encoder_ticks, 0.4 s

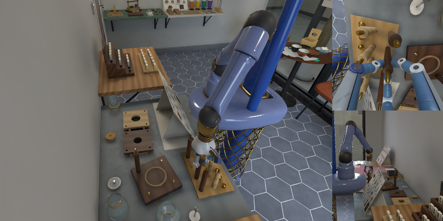R joints -85 37 -32 116 34 36 47, 274 350 141, 0 0 -100, 95 -30 0, 16, tips 0 -16 146, 15 9 146, -13 7 146. Torso joints 587. Base. Camera 522 784 815, -17 -75 -64, -98 20 2
1081,2471,1680,3373,2434,2454,2583,16,0,-16,146,15,9,146,-13,7,146,587,0,0,2048

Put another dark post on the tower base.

1070,2428,1659,3360,2374,2497,2560,1,0,-4,139,-2,-2,136,4,-2,135,587,0,0,2048
